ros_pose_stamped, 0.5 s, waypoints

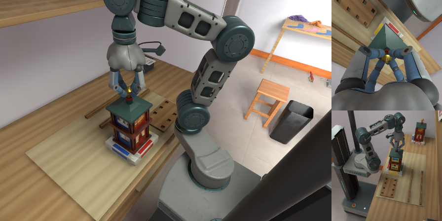R 384 67 303, 0 1 -100, 1 100 1, 21, tips 0 -20 157, 20 0 157, 0 20 157, -21 0 157. Base. Camera 31 381 655, 39 -61 -68, -80 -60 8
pose: {position: {x: 0.3844, y: 0.0673, z: 0.3026}, orientation: {x: 0.006, y: 1.000, z: 0.003, w: 0.001}}
gripper: {position: 0.0213}
thumb: {thumb_x: 0.0000, thumb_y: -0.0200, thumb_z: 0.1569}
index: {index_x: 0.0197, index_y: 0.0000, index_z: 0.1572}
middle: {middle_x: 0.0000, middle_y: 0.0203, middle_z: 0.1573}
ring: {ring_x: -0.0207, ring_y: 0.0000, ring_z: 0.1570}
base: {forward: 0.0000, left: 0.0000, turn_left: 0.000}

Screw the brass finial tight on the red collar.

pose: {position: {x: 0.3856, y: 0.0670, z: 0.3035}, orientation: {x: 0.516, y: 0.857, z: 0.000, w: -0.002}}
gripper: {position: 0.0064}
thumb: {thumb_x: 0.0000, thumb_y: -0.0008, thumb_z: 0.1461}
index: {index_x: -0.0094, index_y: 0.0000, index_z: 0.1389}
middle: {middle_x: 0.0000, middle_y: -0.0088, middle_z: 0.1390}
ring: {ring_x: 0.0073, ring_y: 0.0000, ring_z: 0.1397}
